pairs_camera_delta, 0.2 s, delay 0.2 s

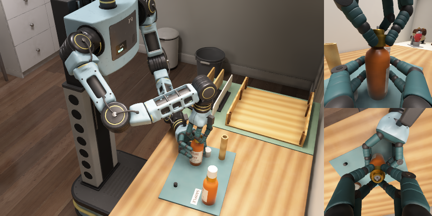R 137 110 1219, -1 81 59, 69 -42 59, 12, tips 19 -15 130, 19 13 130, -19 5 130, -19 -7 130. L 133 162 1257, 38 56 -74, -93 22 -31, 41, tips 19 28 130, 19 -30 131, -19 -30 131, -19 28 131. Base. Camera 953, 0 -80 -60

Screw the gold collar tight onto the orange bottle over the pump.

R: position x=+1 y=+0 z=+0 rotation rx=+0.0 ry=-0.2 rz=-0.7 grip=-1 thumb thumb_x=+0 thumb_y=-1 thumb_z=+0 index index_x=+0 index_y=+1 index_z=+0 middle middle_x=+0 middle_y=+1 middle_z=+0 ring ring_x=+0 ring_y=-1 ring_z=+0 | L: position x=-1 y=+0 z=+0 rotation rx=+0.0 ry=+0.2 rz=-0.2 grip=-15 thumb thumb_x=+0 thumb_y=-22 thumb_z=-7 index index_x=+0 index_y=+36 index_z=-15 middle middle_x=+0 middle_y=+36 middle_z=-15 ring ring_x=+0 ring_y=-34 ring_z=-14
